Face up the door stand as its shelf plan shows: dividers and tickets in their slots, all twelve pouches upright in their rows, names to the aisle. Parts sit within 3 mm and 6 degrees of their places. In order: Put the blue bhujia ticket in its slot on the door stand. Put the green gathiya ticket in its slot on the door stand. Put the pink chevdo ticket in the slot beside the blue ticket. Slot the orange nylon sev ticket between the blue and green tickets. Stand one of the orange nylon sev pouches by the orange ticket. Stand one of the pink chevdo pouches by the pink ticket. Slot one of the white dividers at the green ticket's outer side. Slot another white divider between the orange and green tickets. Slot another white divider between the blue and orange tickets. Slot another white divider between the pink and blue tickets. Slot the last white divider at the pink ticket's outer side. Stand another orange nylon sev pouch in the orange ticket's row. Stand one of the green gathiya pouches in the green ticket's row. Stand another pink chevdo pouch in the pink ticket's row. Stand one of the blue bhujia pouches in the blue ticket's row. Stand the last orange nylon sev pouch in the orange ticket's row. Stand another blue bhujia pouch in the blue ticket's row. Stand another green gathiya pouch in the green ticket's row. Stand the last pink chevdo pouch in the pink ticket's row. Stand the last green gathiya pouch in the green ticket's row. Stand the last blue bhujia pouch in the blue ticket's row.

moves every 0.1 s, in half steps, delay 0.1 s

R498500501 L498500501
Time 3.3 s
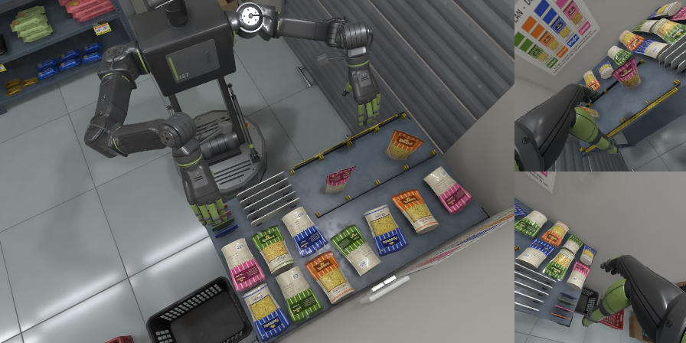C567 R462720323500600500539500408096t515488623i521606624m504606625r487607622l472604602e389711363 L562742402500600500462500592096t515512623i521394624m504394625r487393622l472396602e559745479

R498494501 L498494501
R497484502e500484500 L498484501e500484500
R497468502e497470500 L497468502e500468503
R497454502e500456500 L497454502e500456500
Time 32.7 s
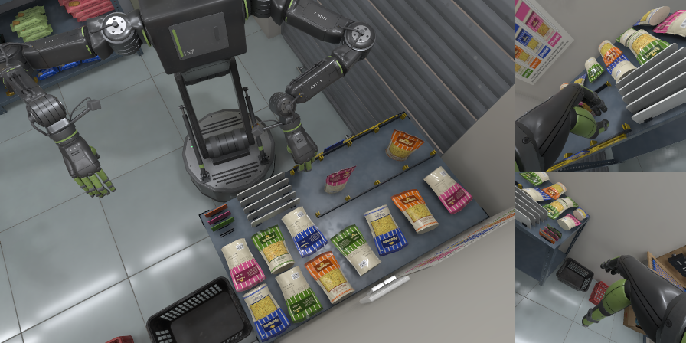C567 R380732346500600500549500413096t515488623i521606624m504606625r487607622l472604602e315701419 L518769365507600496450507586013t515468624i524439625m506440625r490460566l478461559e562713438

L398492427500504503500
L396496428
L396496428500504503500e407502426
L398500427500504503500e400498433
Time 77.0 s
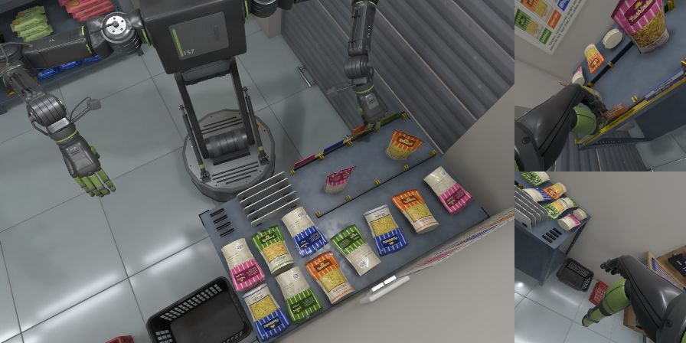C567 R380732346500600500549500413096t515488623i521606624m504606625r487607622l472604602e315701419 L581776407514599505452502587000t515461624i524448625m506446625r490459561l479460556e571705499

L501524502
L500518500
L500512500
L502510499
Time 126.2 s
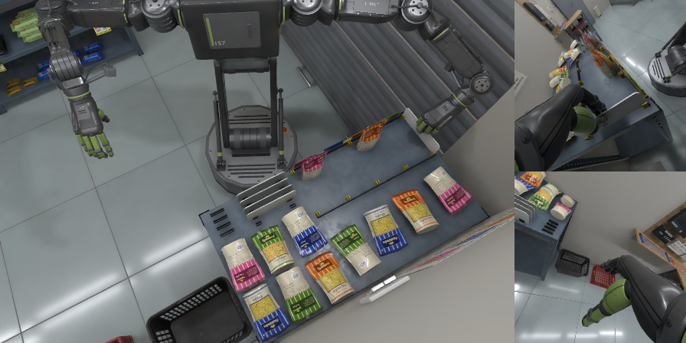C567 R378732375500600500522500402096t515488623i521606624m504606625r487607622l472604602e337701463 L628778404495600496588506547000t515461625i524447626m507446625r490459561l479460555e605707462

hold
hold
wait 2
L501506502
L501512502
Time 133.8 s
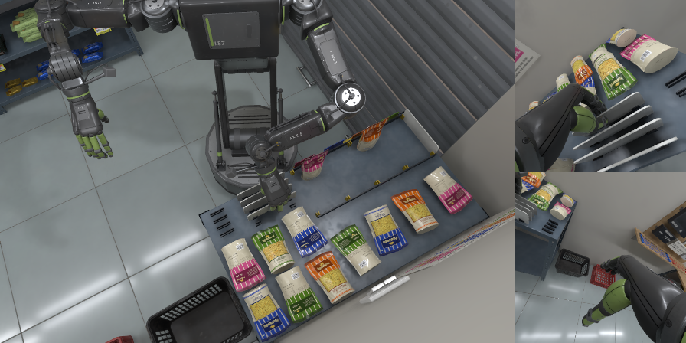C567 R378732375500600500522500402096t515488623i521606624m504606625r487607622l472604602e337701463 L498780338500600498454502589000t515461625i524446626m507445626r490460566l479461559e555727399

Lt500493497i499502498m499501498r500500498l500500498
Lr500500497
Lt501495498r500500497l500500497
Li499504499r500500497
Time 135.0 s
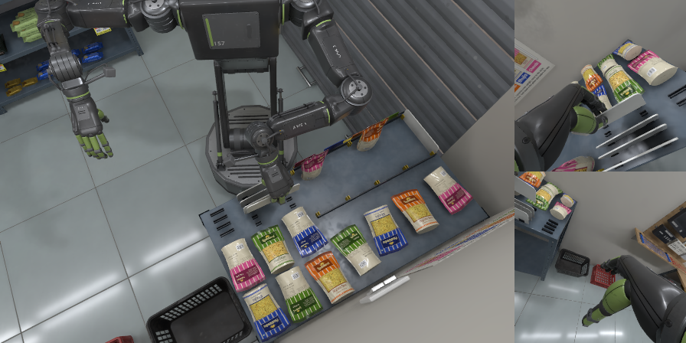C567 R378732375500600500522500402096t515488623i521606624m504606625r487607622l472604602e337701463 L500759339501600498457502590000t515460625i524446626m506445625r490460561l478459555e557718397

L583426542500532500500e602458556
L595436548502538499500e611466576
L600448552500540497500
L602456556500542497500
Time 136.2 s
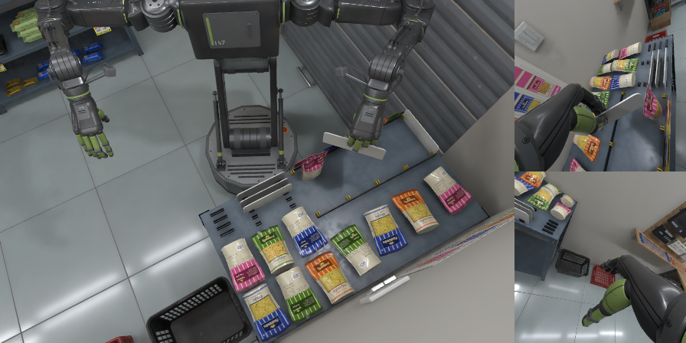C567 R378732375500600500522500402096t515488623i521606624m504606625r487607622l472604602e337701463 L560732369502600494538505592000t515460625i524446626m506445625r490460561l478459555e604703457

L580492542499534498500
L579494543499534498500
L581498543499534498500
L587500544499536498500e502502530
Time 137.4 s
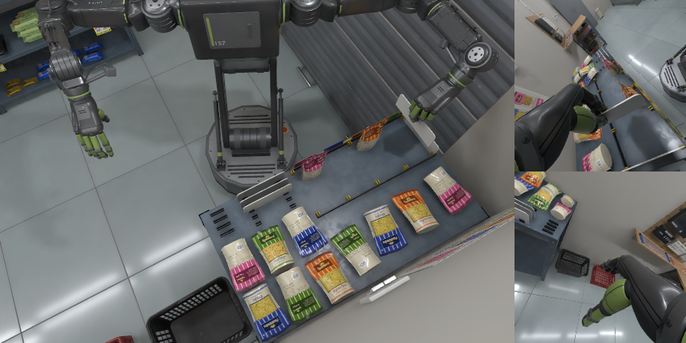C567 R378732375500600500522500402096t515488623i521606624m504606625r487607622l472604602e337701463 L610744394498599489589506545000t514460625i523446626m506444626r490459561l478459555e605701475

L501574502
L497566500
L489560495
L482558491
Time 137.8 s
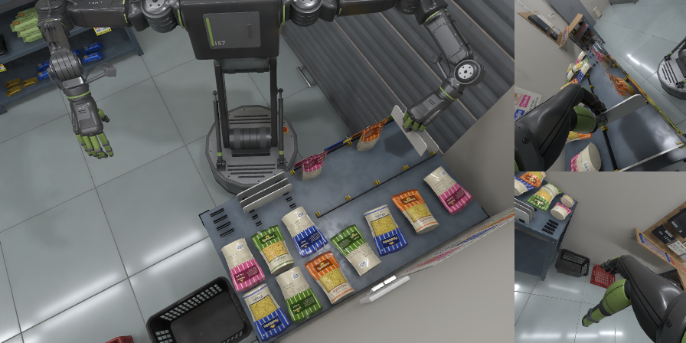C567 R378732375500600500522500402096t515488623i521606624m504606625r487607622l472604602e337701463 L610759394498599489589506545000t514460625i523446626m506444626r490459561l478459555e605702475

L475546488
L472528488
L478512489
L489504495
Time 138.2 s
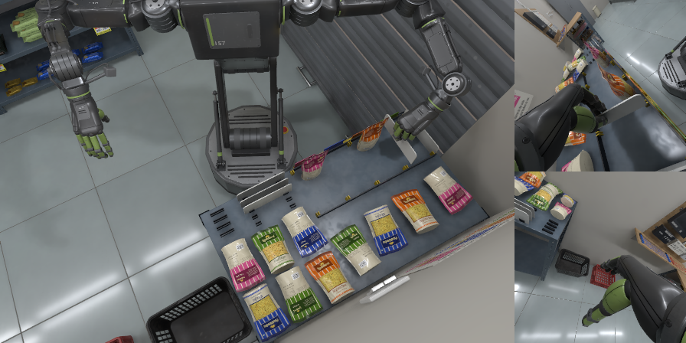C567 R378732375500600500522500402096t515488623i521606624m504606625r487607622l472604602e337701463 L604768392499599490589506545000t514460625i523446626m506444626r490459561l478459555e605702473

hold
hold
hold
hold
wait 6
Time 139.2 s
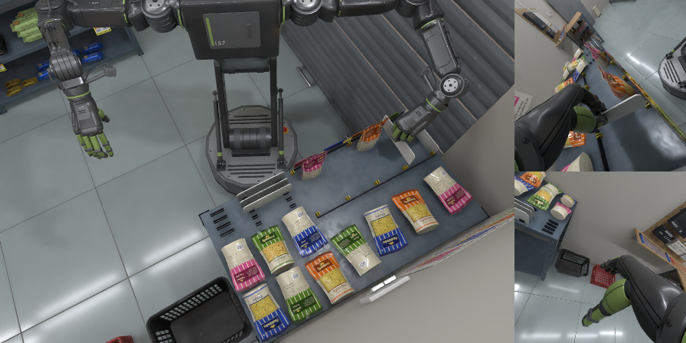C567 R378732375500600500522500402096t515488623i521606624m504606625r487607622l472604602e337701463 L604768392499599489589506545000t514460625i523446626m506444626r490459561l478459555e605702472

L497500500
hold
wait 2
L499502498497492500500
L497506500496484498500
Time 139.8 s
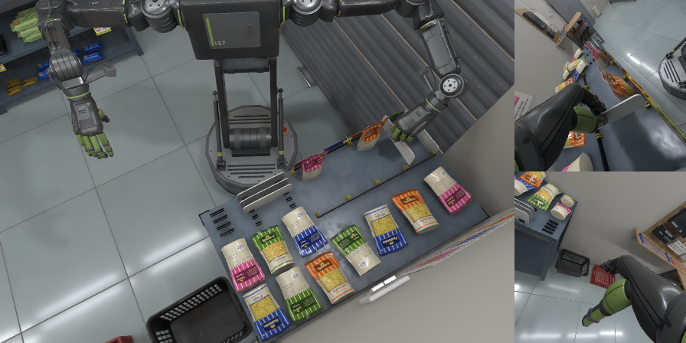C567 R378732375500600500522500402096t515488623i521606624m504606625r487607622l472604602e337701463 L603768391499599489589506545000t514460625i523446626m506444626r490459561l478459555e605702472

L498512501496486498500
L500516503
L498516501500498500500
L499514498500498500500
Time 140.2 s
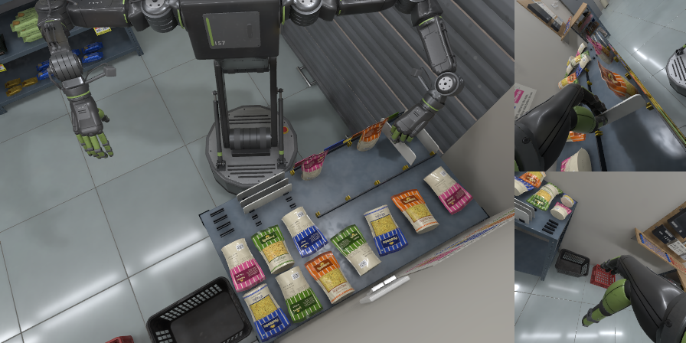C567 R378732375500600500522500402096t515488623i521606624m504606625r487607622l472604602e337701463 L603770391501599487585506552000t514460625i523446626m506444626r490459561l478459555e605702475

L497514500500498500500
L497514500500498500500
L497512500
L500510503
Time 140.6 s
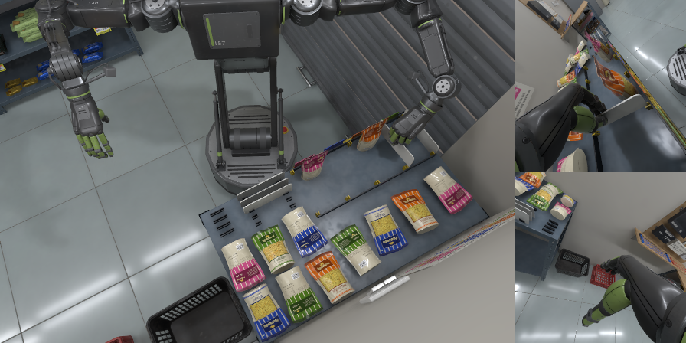C567 R378732375500600500522500402096t515488623i521606624m504606625r487607622l472604602e337701463 L603773391501599487584506553000t514460625i523446626m506444626r490459561l478459555e605702474

L498510504503500500500
L498508504504502502500
L498508501504502502500
L499508498505502504500
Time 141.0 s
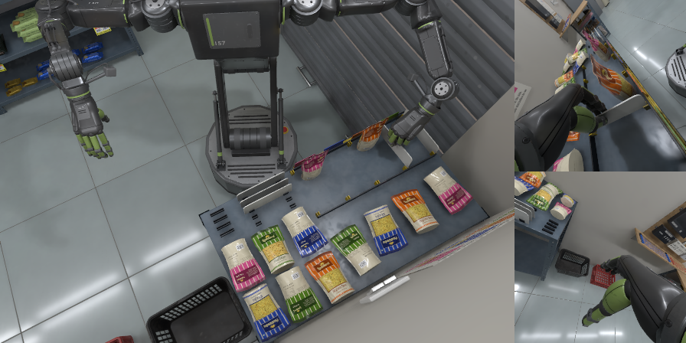C567 R378732375500600500522500402096t515488623i521606624m504606625r487607622l472604602e337701463 L603775392500599489584506553000t514460625i523446626m506444626r490459561l478459555e605702473

L499510496508502504500
L501510494509500503500
L500506497507500503500
hold
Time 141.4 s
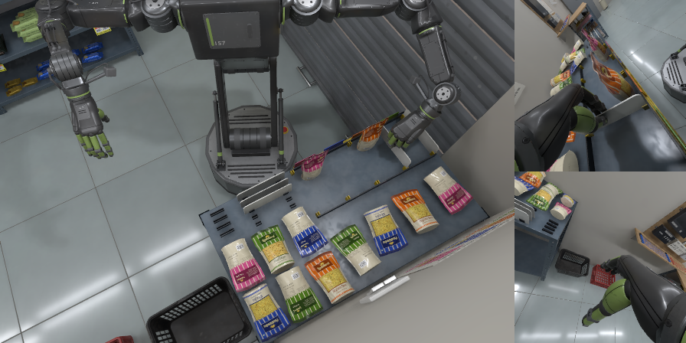C567 R378732375500600500522500402096t515488623i521606624m504606625r487607622l472604602e337701463 L603778391497600494585505553000t514460625i523446626m506444626r490459561l478459555e605704469

hold
hold
L500500500
hold
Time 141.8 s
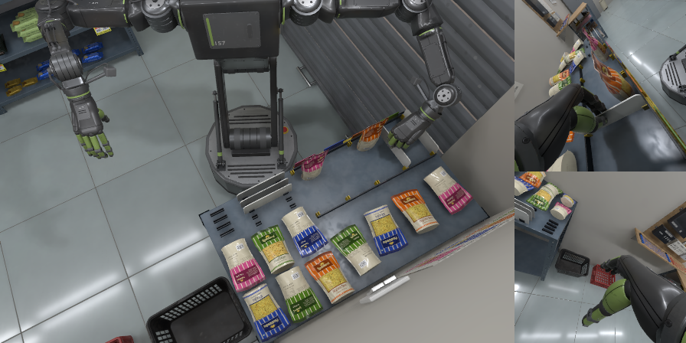C567 R378732375500600500522500402096t515488623i521606624m504606625r487607622l472604602e337701463 L603778391497600495585505553000t514460625i523446626m506444626r490459561l478459555e605704469

hold
L500506500
L500514500
L500516500
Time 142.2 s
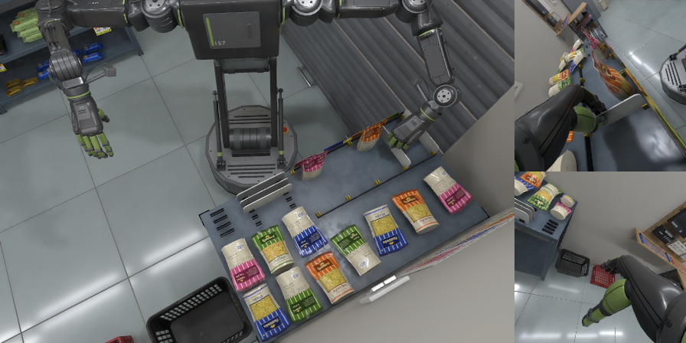C567 R378732375500600500522500402096t515488623i521606624m504606625r487607622l472604602e337701463 L603779391497600495585505553000t514460625i523446626m506444626r490459561l478459555e605704468

L500514500
hold
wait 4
Lt501498499i500501499
Lt501500500i500501500m500501500
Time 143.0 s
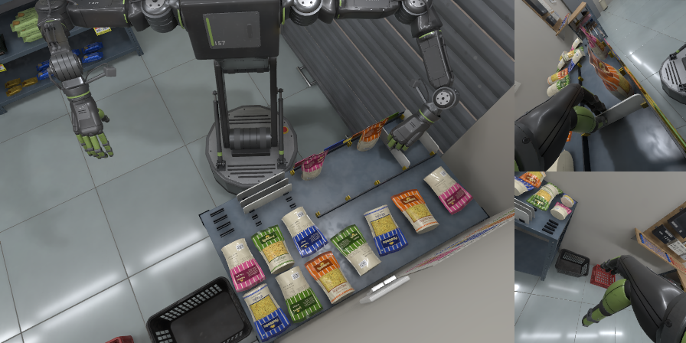C567 R378732375500600500522500402096t515488623i521606624m504606625r487607622l472604602e337701463 L603781391497600495585505553000t514461625i523446625m506444625r490459561l478459555e605705467

Lt500502500i500498500m500498500
Lt500504500i500496500m500495500
Lt500507500i500493500m500492500r500500501l500500501
Lm500497500r500501503l500501502
Lt501503500i500497500l501502503
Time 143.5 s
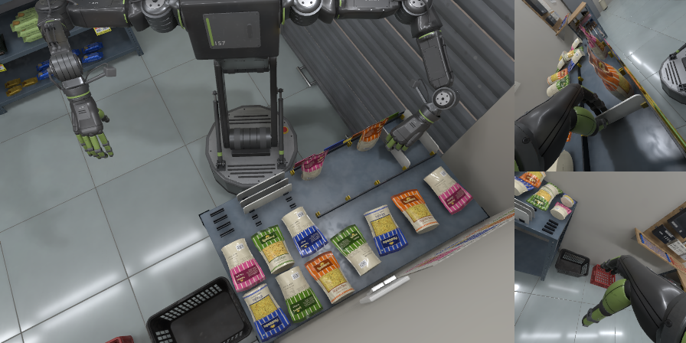C567 R378732375500600500522500402096t515488623i521606624m504606625r487607622l472604602e337701463 L603781391497600495585505553012t514466625i523441626m506438625r490459561l478459556e605705467

Lr500501503l501501503
L500490500r500500502
L498472501r500500502
L494450499500496500500l500500501
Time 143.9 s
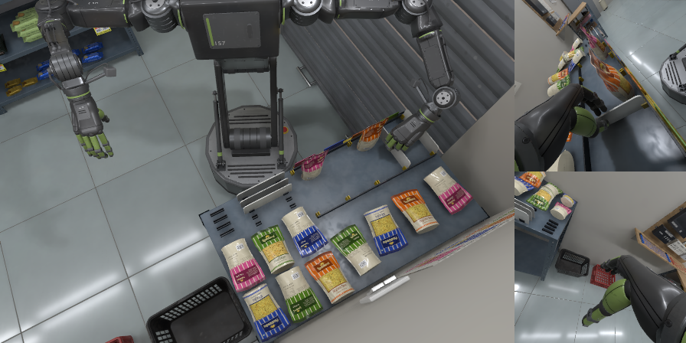C567 R378732375500600500522500402096t515488623i521606624m504606625r487607622l472604602e337701463 L603779391497600495585505553014t515468625i523439626m506439625r490460565l479461559e605705468

L484432494500492500500
L464426486500486500500
L438428475500478500500
L423436466500470500500
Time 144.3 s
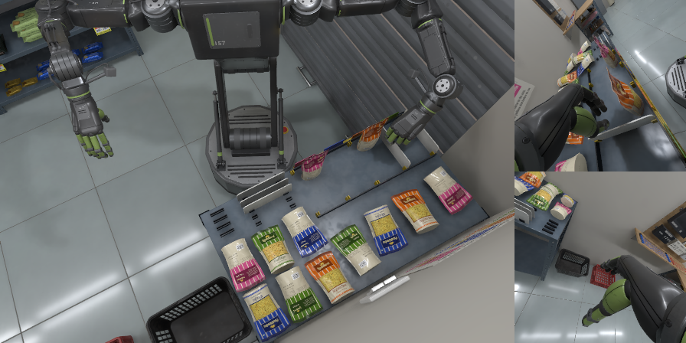C567 R378732375500600500522500402096t515488623i521606624m504606625r487607622l472604602e337701463 L597765389497600495580505559014t515468625i523439626m506439625r490460566l479461560e605702473

L419446464501468502500
L420458466501468502500
L424466468501470502500
L427472468501470502500
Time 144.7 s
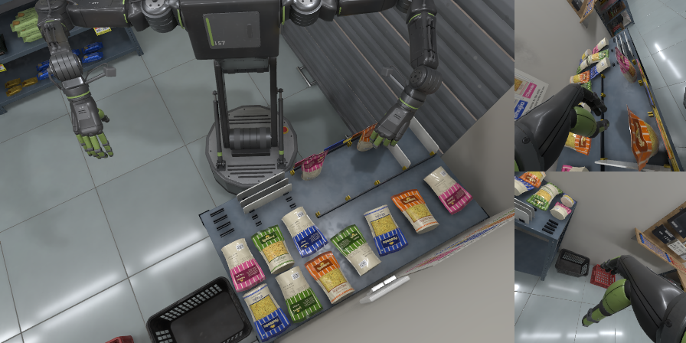C567 R378732375500600500522500402096t515488623i521606624m504606625r487607622l472604602e337701463 L580754381498600495565505576014t515468625i523439626m506439625r490460566l479461560e605701474

L429476469500470500500
L431480470500472500500
L431482470501472502500
L431486470501472502500
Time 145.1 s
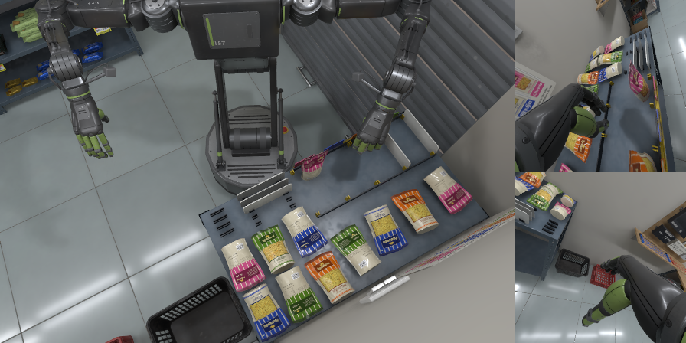C567 R378732375500600500522500402096t515488623i521606624m504606625r487607622l472604602e337701463 L565749374499600496547504588014t515468625i523439626m506439625r490460566l479461560e605702468

Re500502500 L429486469500470500500e495510437
L423488466500468500500
L416488463500466500500
L408494462501462502500
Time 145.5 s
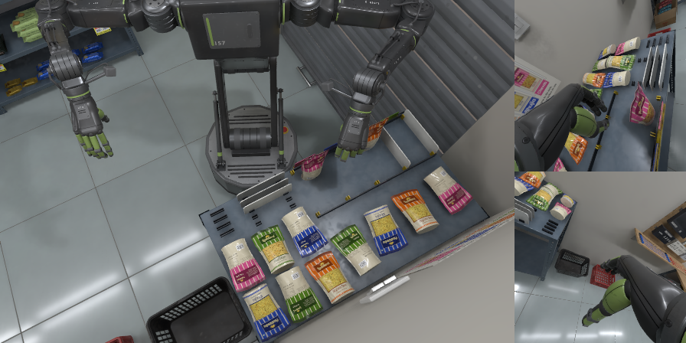C567 R378732375500600500522500402096t515488623i521606624m504606625r487607622l472604602e337702463 L549746367500600496526503596014t515468625i523439626m506439625r490460566l479461560e604705455

L400496455498460501500
L392504453500456500500
L388512451501454502500e410514360
L389522453501456502500e394512372
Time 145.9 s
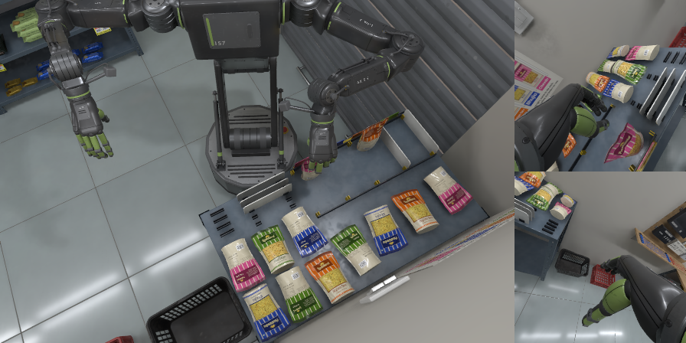C567 R378732375500600500522500402096t515488623i521606624m504606625r487607622l472604602e337702463 L526746357501600497496503600014t515468625i523439626m506439625r490460566l479461560e593708427

L390534455500456500500e385516388
L400552458500458500500e380530408
L413570463498464501500e391538435
L433584474498474501500e410542458
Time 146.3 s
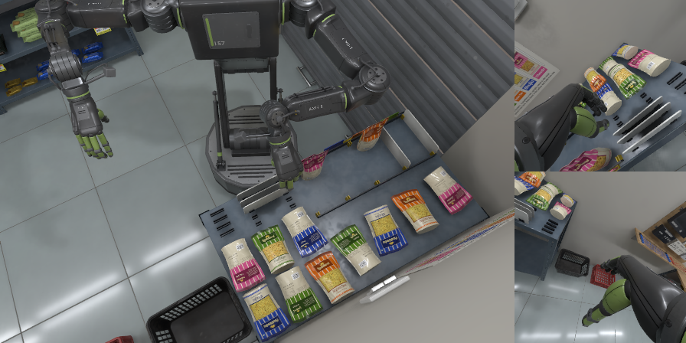C567 R378732375500600500522500402096t515488623i521606624m504606625r487607622l472604602e337702463 L504755347501600498464502593014t515468625i523439626m506439625r490460566l479461560e569713403

L458586485498484501500e443542481
L481578494498492501500
L494566499
L500552500
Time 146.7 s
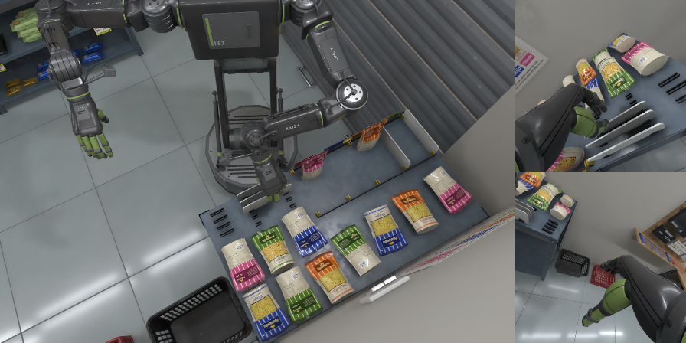C567 R378732375500600500522500402096t515488623i521606624m504606625r487607622l472604602e337701463 L495772344501600498454502589014t515468625i523439626m506439625r490460566l479461560e555721397

L501542502500500500500
L502528503
L502512503
L501502502
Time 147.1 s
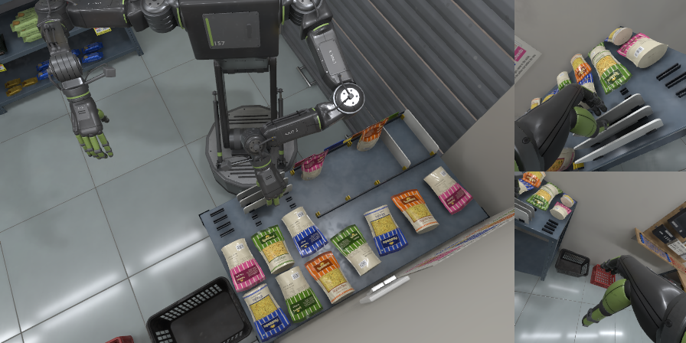C567 R378732375500600500522500402096t515488623i521606624m504606625r487607622l472604602e337701463 L495780344501600498454502589014t515468625i523439626m506439625r490460566l479461560e554726398

L501500502
hold
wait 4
L504498502
hold
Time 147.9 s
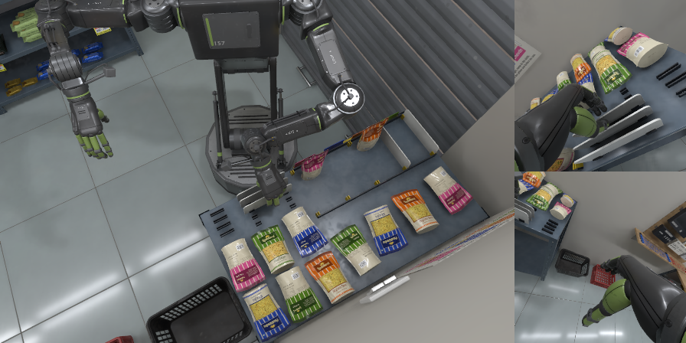C567 R378732375500600500522500402096t515488623i521606624m504606625r487607622l472604602e337701463 L495780344501600498454502589014t515468625i523439626m506439625r490460566l479461560e554727398

hold
hold
Lt500493500i500505500m500505500
hold
Lt500493500i500506500m500505500
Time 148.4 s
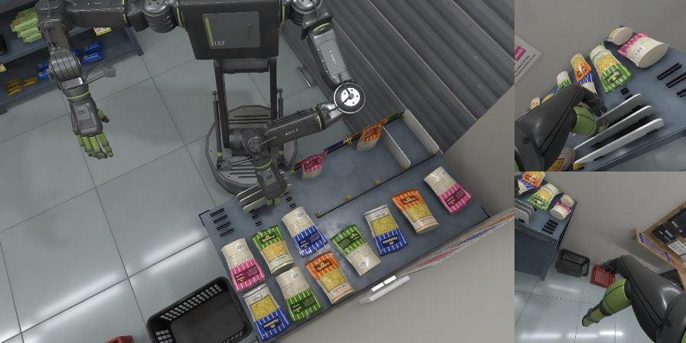C567 R378732375500600500522500402096t515488623i521606624m504606625r487607622l472604602e337701463 L496780344501600498454502589008t515464625i523441626m506442626r490460566l479461560e555726398

Lt500494500i500506500m500505500
Li500506500m500505500
Lt500494498i500502499m500502499l500500499
L501492502t500493497i499501498m500501498r500499498l500500498
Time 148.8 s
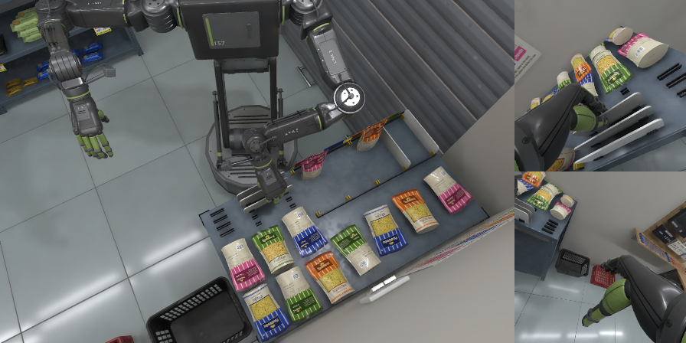C567 R378732375500600500522500402096t515488623i521606624m504606625r487607622l472604602e337701463 L496780344501600498454502589000t515461626i524446627m506446626r490460566l479461560e555726398

L501476502r500500497l501500497
L501452502r500500497e503474493
L501436502t501495498r500500497l501499498e503462491
L505424504500502500500
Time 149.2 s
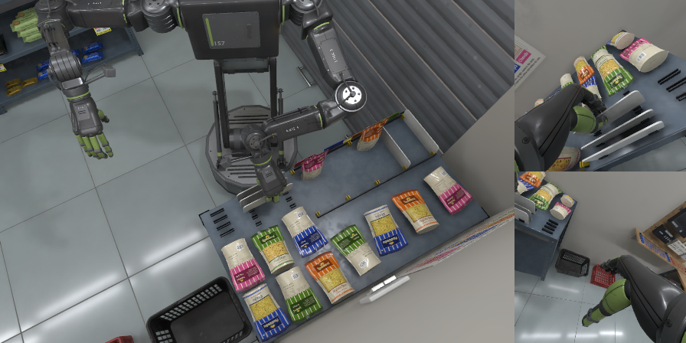C567 R378732375500600500522500402096t515488623i521606624m504606625r487607622l472604602e337701463 L495773344501600498454502589000t515459625i524444626m506445625r490460563l479461557e555724398

L512418506500506500500
L531416513500518500500
L556416524500534497500
L580422534500546497500
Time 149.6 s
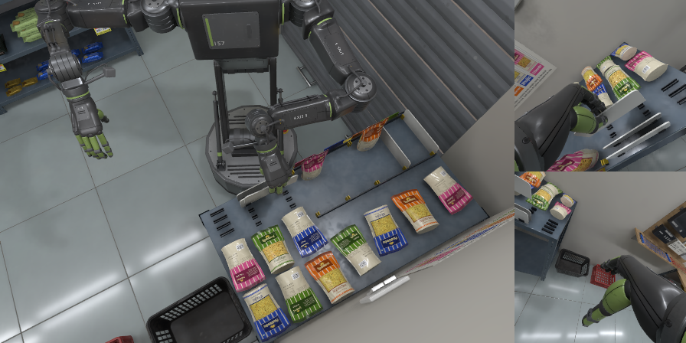C567 R377732375500600500522500402096t515488623i521606624m504606625r487607622l472604602e337702463 L500755346501600498463503593000t515459624i524445625m506445625r490459561l479460556e560715398

L593434540500554497500e614460579
L596446540500556497500
L592456541499556498500
L588464539499554498500
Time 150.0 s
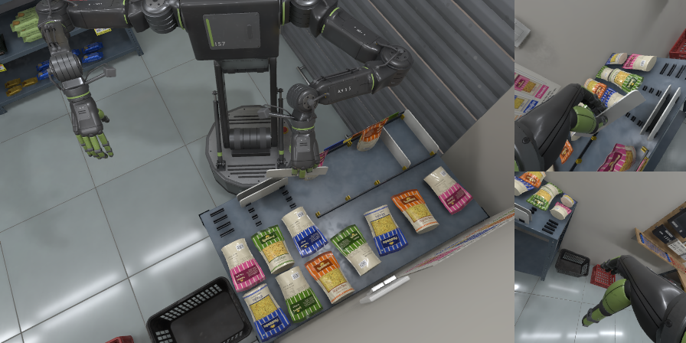C567 R378732375500600500522500402096t515488623i521606624m504606625r487607622l472604602e337702463 L520742354503600496502503600000t515459624i524445625m506445625r490459561l479460556e583707414

L583472535500550497500
L578478531499546498500
L574482529499544498500
L569486530499542498500
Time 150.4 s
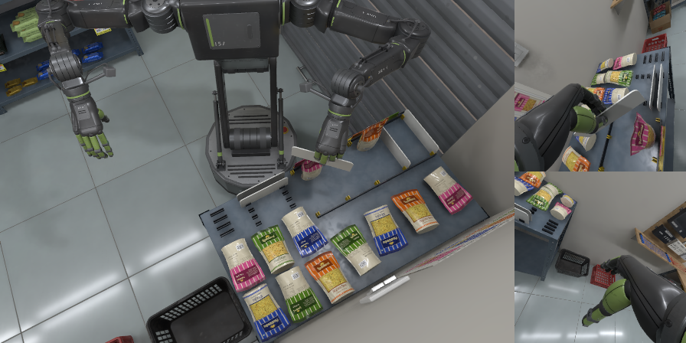C567 R378732375500600500522500402096t515488623i521606624m504606625r487607622l472604602e337702463 L537736361502600494538505592000t515459624i524445625m506445625r490459561l479460556e598705436

L567488529499540498500
L565492527499540498500
L564496526499540498500
L565500527497540500500
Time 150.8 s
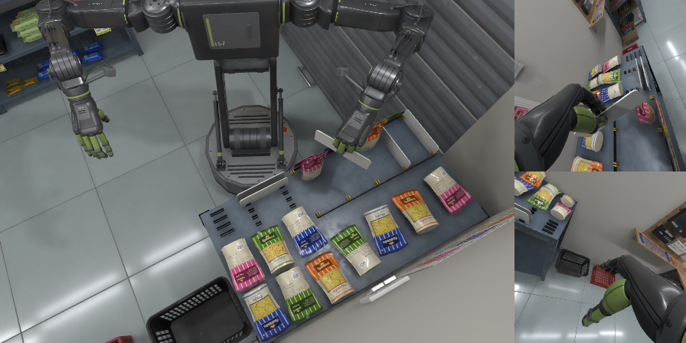C567 R378732375500600500522500402096t515488623i521606624m504606625r487607622l472604602e337702463 L551733366501600492564505577000t515459624i524445625m506445625r490459561l479460556e603705450

L568504528497540500500
L565512527499540498500
L562522525499538498500
L548538520499530498500
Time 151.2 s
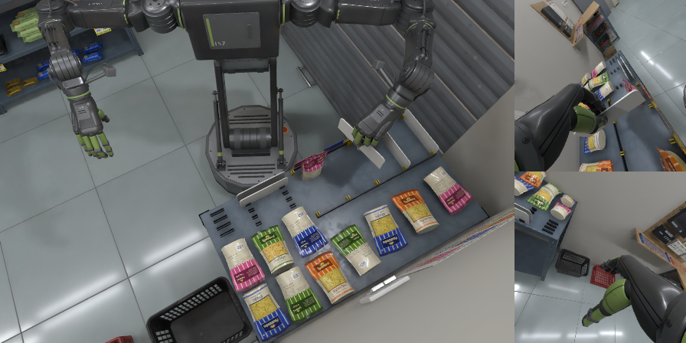C567 R378732375500600500522500402096t515488623i521606624m504606625r487607622l472604602e337702463 L566735372499600490583506555000t515459624i524445625m506445625r490459561l479460556e604704458

L529556514499518498500
L515570507500508500500
L504576502
L501574502
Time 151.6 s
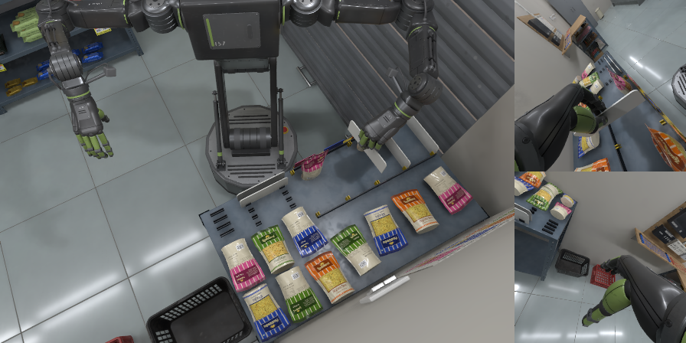C567 R378732375500600500522500402096t515488623i521606624m504606625r487607622l472604602e337702463 L571748374498599490589507545000t515459624i524445625m506445625r490459561l479460556e605705461

L502568503
L509560506499500498500
L516558509
L524546513
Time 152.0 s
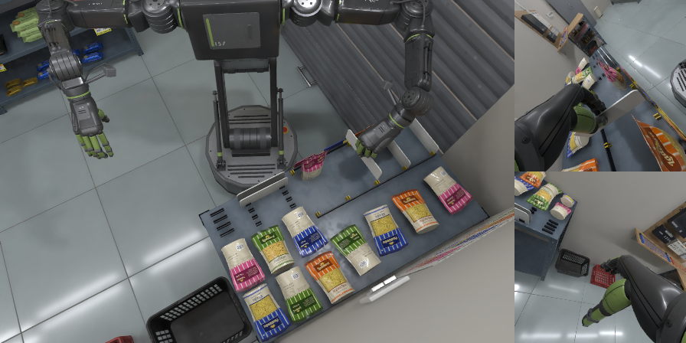C567 R378732375500600500522500402096t515488623i521606624m504606625r487607622l472604602e337702463 L573762375498599490589506545000t515459624i524445625m506445625r490459561l479460556e605706461

L526528516
L522512514
hold
hold
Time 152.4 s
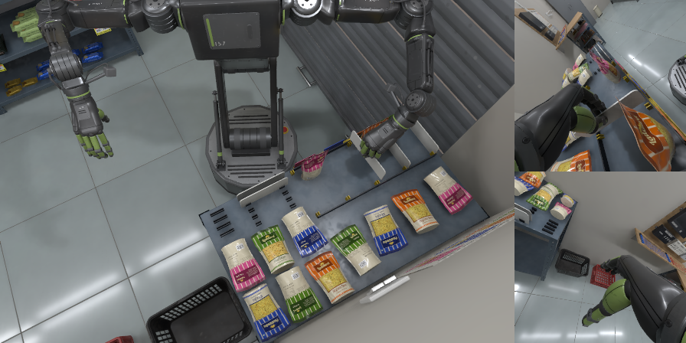C567 R378732375500600500522500402096t515488623i521606624m504606625r487607622l472604602e337702463 L578768378498599489589506545000t515459624i524445625m506445625r490459561l479460556e605706464

hold
L500500500
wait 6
L498500501
L497500500
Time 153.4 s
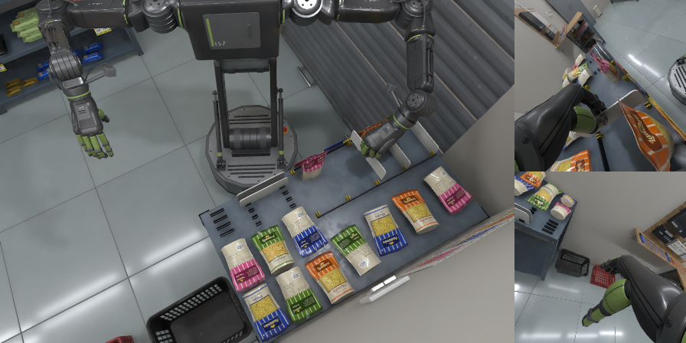C567 R378732375500600500522500402096t515488623i521606624m504606625r487607622l472604602e337702463 L578768378498599490589506545000t515459624i524445625m506445625r490459561l479460556e605706464

hold
hold
hold
L501504502495502496500
L502508503491504494500
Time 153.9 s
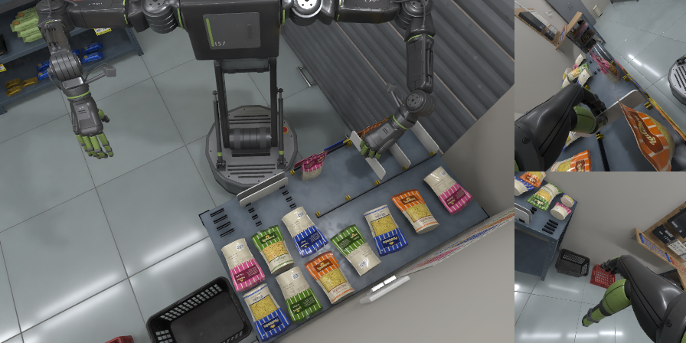C567 R378732375500600500522500402096t515488623i521606624m504606625r487607622l472604602e337702463 L577768377498599490589506545000t515459624i524445625m506445625r490459561l479460556e605706463

L502514503492502496500
L502518503
L501516502
L499514498500498500500
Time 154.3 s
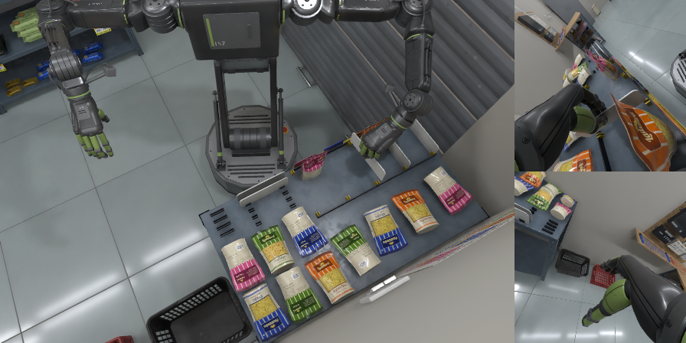C567 R378732375500600500522500402096t515488623i521606624m504606625r487607622l472604602e337702463 L578770378501599485590506544000t515459624i524445625m506445625r490459561l479460556e605706465

L497512500
L497512500500496500500
L497512502
L498512504501500502500
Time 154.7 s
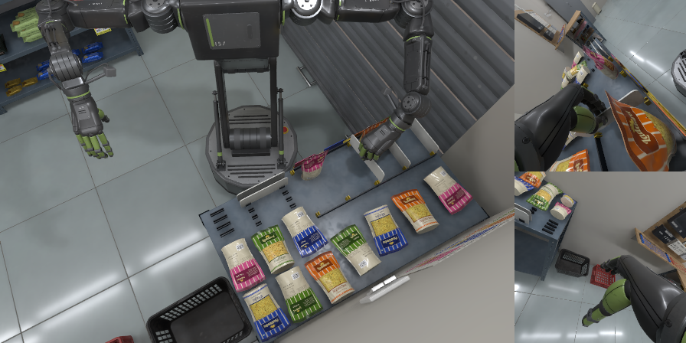C567 R378732375500600500522500402096t515488623i521606624m504606625r487607622l472604602e337702463 L578773377501599485589506545000t515459624i524445625m506445625r490459561l479460556e605706464

L498510504503502500500
L498510504504502502500t501496499i500503499m500503498r500499499l500500499
L498508501504502502500
L499508498504502502500
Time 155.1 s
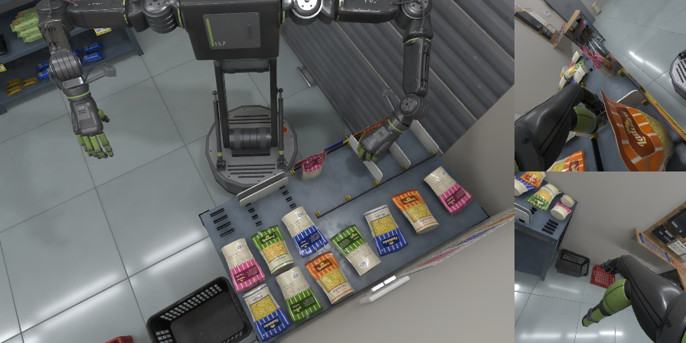C567 R378732375500600500522500402096t515488623i521606624m504606625r487607622l472604602e337702463 L577776378500599487589506545000t515460624i524445625m506445625r490459561l479460555e605707464

L502508496507502503500
L502510496509500506500e500504478
L502506496
L500502497503500500500
